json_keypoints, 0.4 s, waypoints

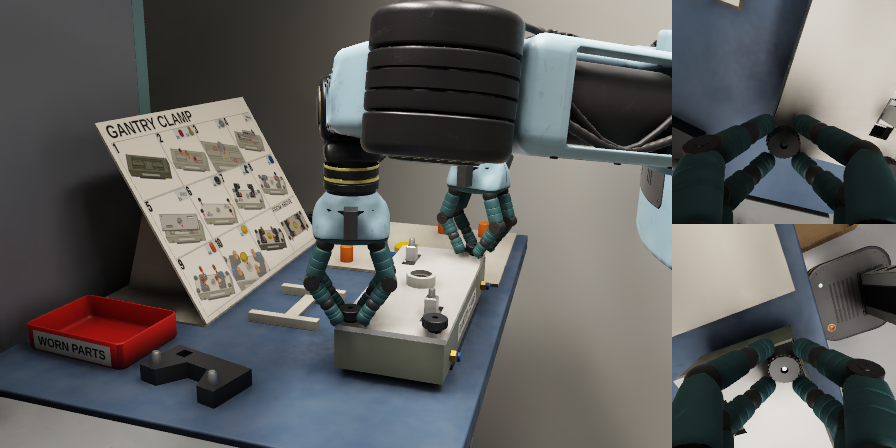R 329 -144 77, 0 0 -100, -94 33 0, 14, tips 19 -15 131, 19 15 131, -19 15 131, -19 -15 131. L 425 147 77, 0 0 -100, -95 -30 0, 13, tips 19 15 131, 19 -15 131, -19 -15 131, -19 14 131. Base. Camera 200 834 370, 32 -91 -26, -94 -33 0
{"right": {"points": [328.7, -144.0, 196.9, 344.8, -149.4, 77.0, 313.2, -138.2, 76.9], "thumb": [18.6, -15.1, 131.0], "index": [18.6, 14.7, 131.2], "middle": [-18.6, 15.1, 131.4], "ring": [-18.6, -15.3, 131.2]}, "left": {"points": [424.5, 146.9, 196.6, 408.7, 141.8, 76.6, 440.5, 151.9, 76.6], "thumb": [18.5, 14.8, 131.4], "index": [18.6, -14.7, 131.1], "middle": [-18.6, -15.4, 131.2], "ring": [-18.6, 14.5, 131.0]}, "base": [0.0, 0.0, 0.000]}

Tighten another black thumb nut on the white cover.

{"right": {"points": [328.7, -143.9, 197.3, 342.2, -132.6, 77.4, 315.8, -154.4, 77.2], "thumb": [18.2, -15.9, 131.7], "index": [18.6, 15.1, 131.5], "middle": [-18.6, 15.1, 131.5], "ring": [-18.6, -15.1, 131.5]}, "left": {"points": [424.9, 146.5, 196.9, 420.1, 130.5, 76.9, 429.4, 162.4, 76.8], "thumb": [18.5, 14.4, 130.9], "index": [18.6, -14.9, 131.2], "middle": [-18.6, -15.0, 131.2], "ring": [-18.6, 14.8, 131.1]}}
